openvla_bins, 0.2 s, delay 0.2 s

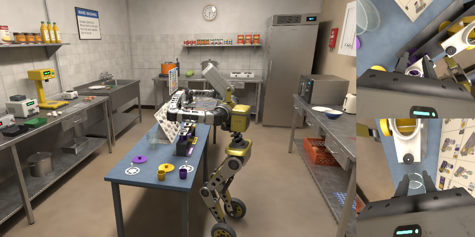R 104 -34 2171, 2 95 31, -100 0 6, 36. L -2 32 1941, 2 95 32, 92 -15 36, 36. Base. Camera 875, -2 -95 -32

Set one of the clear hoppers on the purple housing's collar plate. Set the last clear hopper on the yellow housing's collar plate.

123 127 154 128 123 127 82 87 137 133 128 104 120 83 128 128 128
